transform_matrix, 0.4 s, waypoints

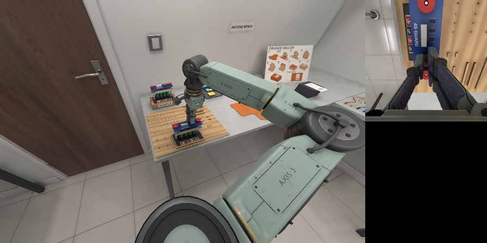R 669 -6 114, 1 0 -100, 91 42 1, 6. Base. Head 4 44. Camera 238 6 516, 72 5 -70, 7 -100 0
matrix: -0.420 0.908 0.007 0.669 0.908 0.420 0.000 -0.006 -0.002 0.006 -1.000 0.114; gripper: 0.006
base: 0.000 0.000 0.000
head: 0.075 0.770

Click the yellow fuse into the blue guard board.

matrix: -0.420 0.908 0.007 0.669 0.908 0.420 0.000 -0.006 -0.003 0.007 -1.000 0.114; gripper: 0.016
head: 0.072 0.770
